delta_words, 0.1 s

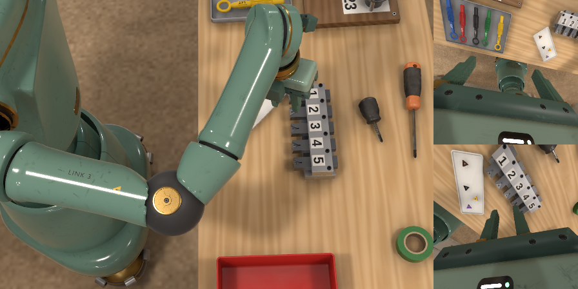R 48 906 503, 12 99 -2, 91 -11 -40, 28. L -26 737 788, 0 100 0, 1 0 -100, 110. Camera 1043, -8 90 42, 100 8 0

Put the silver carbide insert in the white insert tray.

R right 10 down 41 away 21 tipnear 1 ccw 12 tipright 2 L right 0
